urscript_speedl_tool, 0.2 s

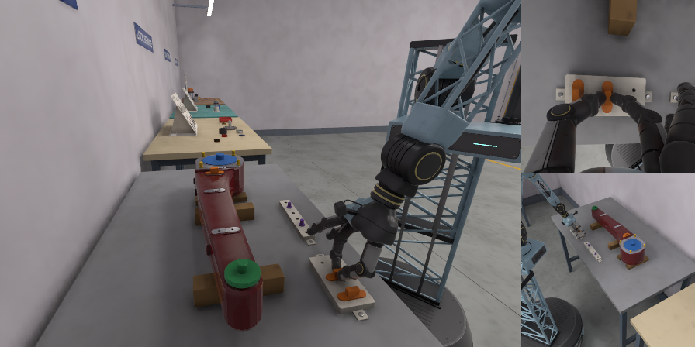R 185 398 479, -38 93 -1, -21 -8 97, 5, tips 0 -15 175, 30 117 163, 0 13 177, -30 118 163. Camera 441, 0 34 94, 100 -1 0

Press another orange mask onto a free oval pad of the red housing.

speedl(in_tool([0.000, 0.000, 0.000, 0.00, 0.00, 0.00]), a=5)
rq_move(255)
set_thumb([0.000, 0.000, 0.000])
set_index([0.000, -0.024, 0.016])
set_middle([0.000, 0.000, 0.000])
set_ring([0.000, -0.024, 0.018])
